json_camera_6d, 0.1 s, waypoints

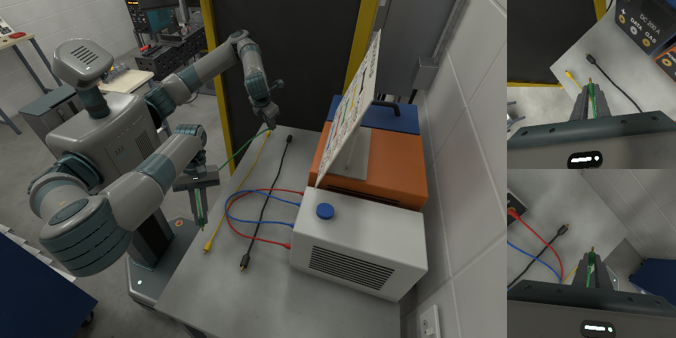R -160 154 781, 2 91 41, -96 14 -25, 14. L 78 -189 1112, 26 40 88, 62 63 -47, 14. Base. Camera 820, -6 -71 -71
{"right": {"position": [-0.160, 0.154, 0.781], "rotation": [0.284, 0.391, -0.876, -0.959, 0.139, -0.248], "gripper": 0.014}, "left": {"position": [0.078, -0.189, 1.112], "rotation": [0.744, -0.663, 0.082, 0.616, 0.632, -0.470], "gripper": 0.014}, "base": [0.000, 0.000, 0.000]}

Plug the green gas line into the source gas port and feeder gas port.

{"right": {"position": [-0.100, 0.080, 0.850], "rotation": [0.533, 0.371, -0.761, -0.831, 0.401, -0.386], "gripper": 0.000}, "left": {"position": [0.102, -0.190, 1.104], "rotation": [0.883, -0.469, -0.033, 0.361, 0.722, -0.590], "gripper": 0.000}, "base": [0.000, 0.000, 0.000]}
